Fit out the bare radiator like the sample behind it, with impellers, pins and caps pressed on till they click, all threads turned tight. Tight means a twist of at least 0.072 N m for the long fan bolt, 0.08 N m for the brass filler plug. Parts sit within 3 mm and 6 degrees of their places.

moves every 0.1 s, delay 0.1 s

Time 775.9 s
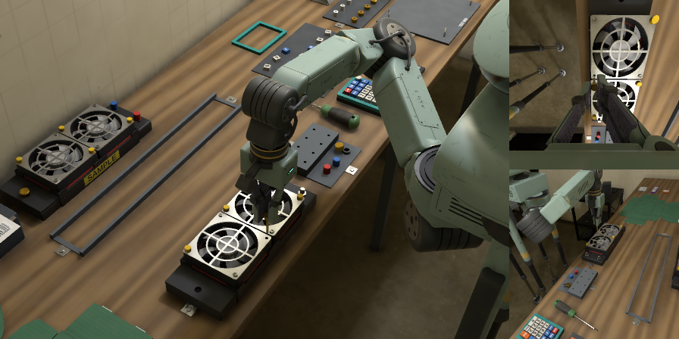C543 R502725460500600500416500554009e557683528

hold
hold
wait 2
R500503500
R500507500
R500507500
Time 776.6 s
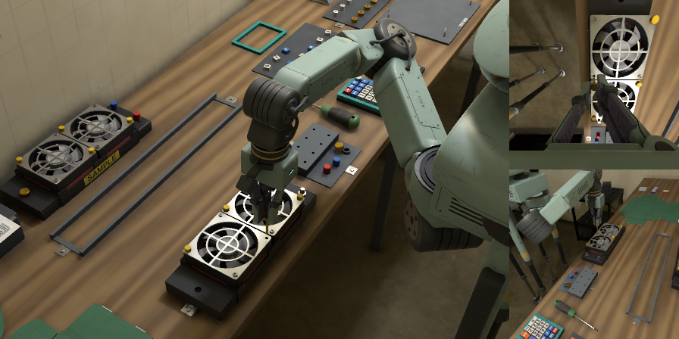C543 R502726460500600500416500555009e558684529

R500505500
R500504500
R500504500
R500504500
R500505500
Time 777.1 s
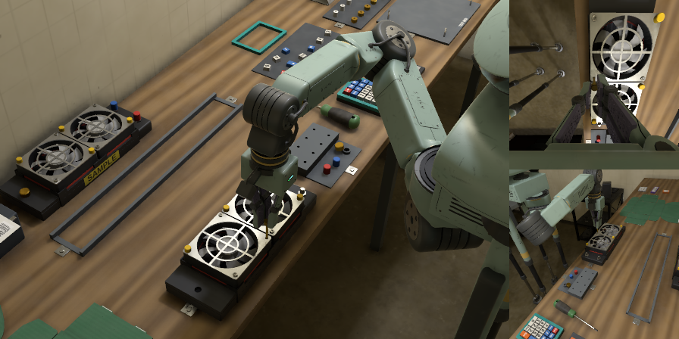C543 R502729460500600500416500555009e558686529

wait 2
R500500500
hold
R500501500
R500505500
R500509500
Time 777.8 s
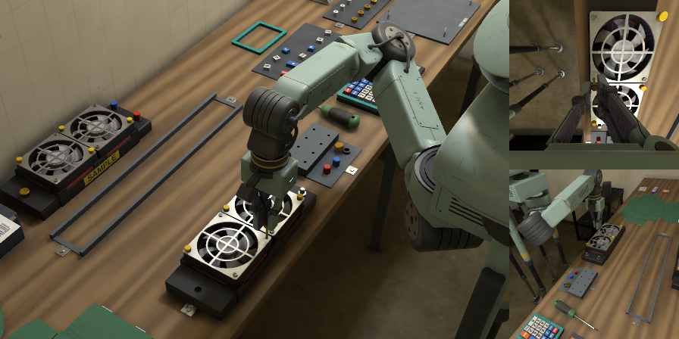C543 R502730460500600500416500555009e558686529

R500511500
R500512500
R500513500
R500513500
R500515500
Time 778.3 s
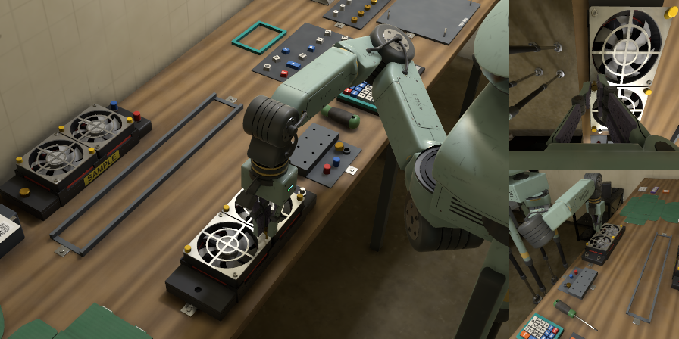C543 R502735460499600500416499555009e558688530

R500515500
R500514500
R500513500
R500514500
hold
